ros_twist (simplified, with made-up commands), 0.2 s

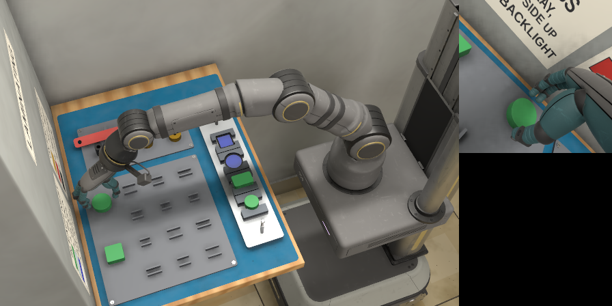R 669 -35 851, 0 0 -100, 100 0 0, 48, tips 13 9 105, 20 69 105, 6 69 105. Base. Camera 614 655 1980, -18 -52 -83, -94 33 0

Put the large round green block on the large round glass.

twist: {linear: {x: -0.001, y: -0.002, z: -0.024}, angular: {x: 0.00, y: 0.00, z: 0.00}}
gripper: {position: 0.049}
thumb: {thumb_x: 0.000, thumb_y: 0.000, thumb_z: 0.000}
index: {index_x: 0.000, index_y: 0.000, index_z: 0.000}
middle: {middle_x: 0.000, middle_y: 0.000, middle_z: 0.000}
cmd_vel: {linear: {x: 0.000, y: 0.000}, angular: {z: 0.00}}
